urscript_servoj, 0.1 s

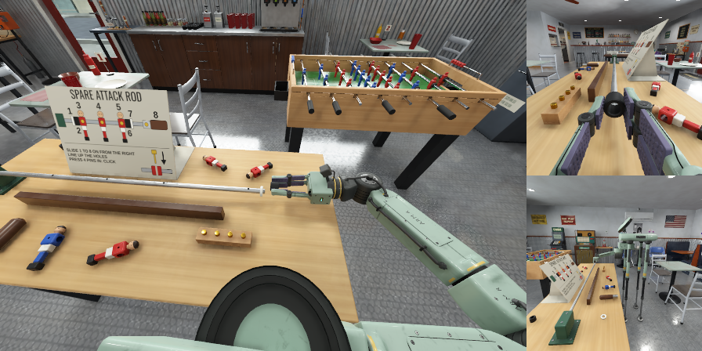R joints 95 89 -101 118 -8 66 -98, 565 -1 85, -2 100 -8, 100 2 0, 26. Torso joints 605. Base. Camera 235 8 493, 67 7 -74, 10 -99 0
servoj([1.6494, 1.5451, -1.7677, 2.0655, -0.1324, 1.1537, -1.7116])
rq_move(200)
set_torso([0.605])
set_base([0.000, 0.000, 0.0000])

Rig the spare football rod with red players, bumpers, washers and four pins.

servoj([1.6420, 1.5241, -1.8167, 2.0504, -0.1662, 1.1493, -1.7452])
rq_move(216)
set_base([0.000, 0.000, 0.0001])
